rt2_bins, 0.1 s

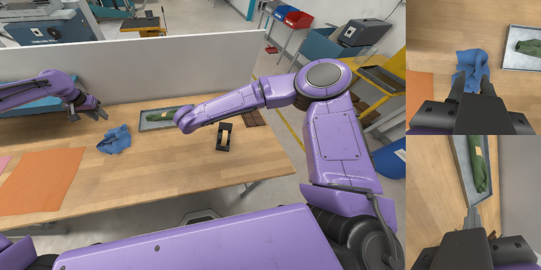R 555 -15 138, 67 0 -74, 74 0 67, 0. L 628 383 153, 20 -4 -98, -9 -100 2, 34. Base. Head -10 55. Camera 121 -12 623, 56 -10 -82, -17 -98 0

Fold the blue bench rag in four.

0 128 128 128 128 128 128 255 133 133 115 129 133 141 163 128 128 128 128 128
